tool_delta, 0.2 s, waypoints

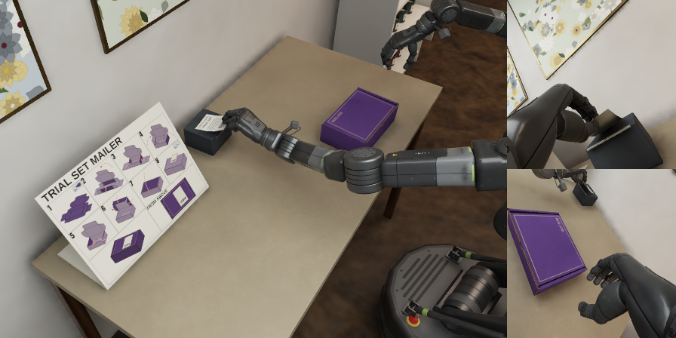R 476 909 1335, 0 100 0, -100 0 3, 40, tips 15 19 124, 21 74 125, 4 74 125, -13 75 122, -28 77 109. L -81 975 1128, -77 47 43, 41 89 -23, 0, tips 15 -43 123, 22 -53 125, 6 -51 125, -10 -43 56, -22 -42 51. Base. Camera 1089, 0 73 69, 100 0 0

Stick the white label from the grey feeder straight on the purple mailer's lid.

R500500500500500500501t500500500i500500500m500500500r500500500l500500500 L500475490500500500501t504474487i499513494m498517490r500499500l500500500 B500500500
